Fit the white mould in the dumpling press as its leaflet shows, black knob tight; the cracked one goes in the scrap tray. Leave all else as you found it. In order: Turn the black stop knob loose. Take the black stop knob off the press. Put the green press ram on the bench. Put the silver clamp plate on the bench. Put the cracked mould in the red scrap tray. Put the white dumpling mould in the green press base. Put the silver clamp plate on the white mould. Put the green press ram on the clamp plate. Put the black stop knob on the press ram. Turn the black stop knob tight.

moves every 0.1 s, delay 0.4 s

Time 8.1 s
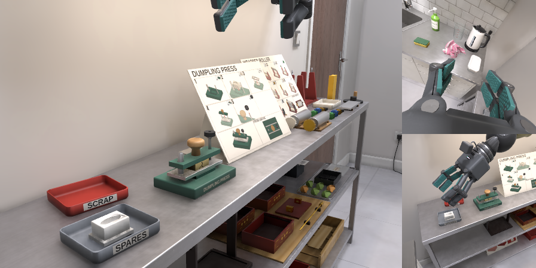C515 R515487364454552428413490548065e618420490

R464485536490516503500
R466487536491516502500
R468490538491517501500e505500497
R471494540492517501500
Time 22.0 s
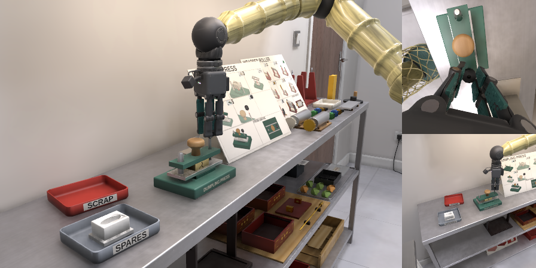C515 R505553487500600501446499584024e596470562

R500500500499448500500
R500500500500447500500
R500500500500447500500
R500500500500448500500
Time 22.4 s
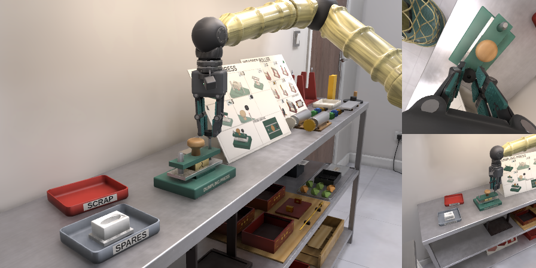C515 R505553487500600500402500520024e594479567

R500500500500448500500
R500500500500448500500
R500500500500448500500
R500500500500448500500
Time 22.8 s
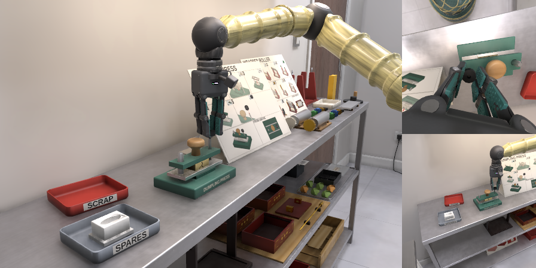C515 R505553487500600500418500443024e592487571

R500500500500447500500
R500500500500448500500
R500500500500462500500
R500500500500483500500
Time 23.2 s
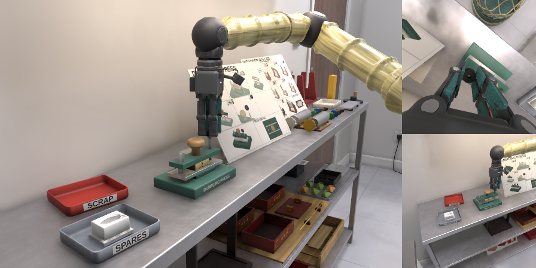C515 R505553488500600500482500402024e590493573

hold
hold
R500500500500500499510
hold
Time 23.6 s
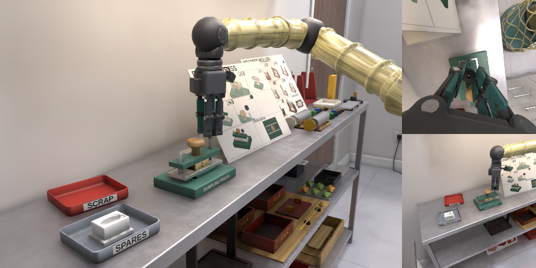C515 R505553488500600500545500410024e588498575

hold
R500500500500501500500
hold
hold
